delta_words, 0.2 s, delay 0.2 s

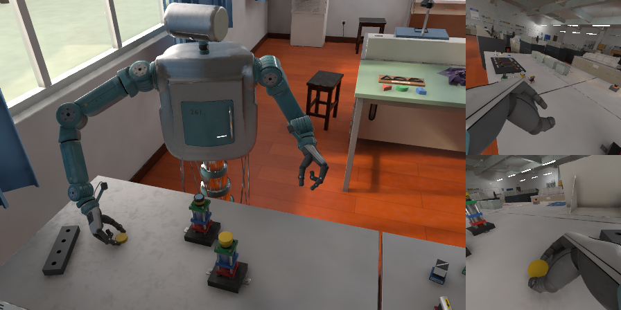R -441 957 941, 73 68 -5, -7 0 -100, 27, tips 16 17 125, 15 74 126, 7 44 74. L 217 751 953, -44 62 -65, -83 0 56, 11, tips 15 -28 124, 15 -66 125, 6 -44 74. Base. Camera 1770, -2 55 84, 100 4 0

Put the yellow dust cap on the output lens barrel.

R up 3 close 18t500511498i501488498m500500497 L open 1t500500500i500500500m500500500 B500500500
